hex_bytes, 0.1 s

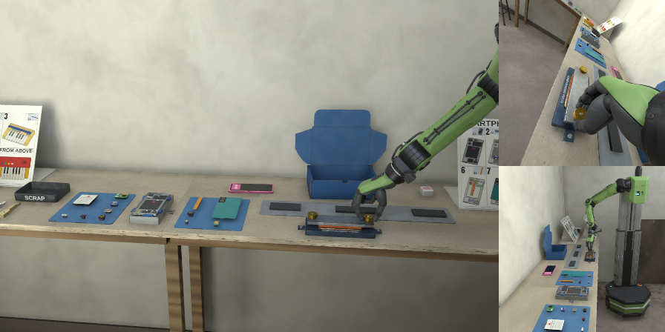R 344 625 1321, -2 100 0, -93 -2 35, 21, tips 14 28 124, 24 64 125, 6 64 125, -10 40 64. Base. Camera 675, 0 34 94, 100 0 0

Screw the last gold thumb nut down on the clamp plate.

80080080081E7FA92BF1C7F77DE8118008008008008008008008017EA800800800
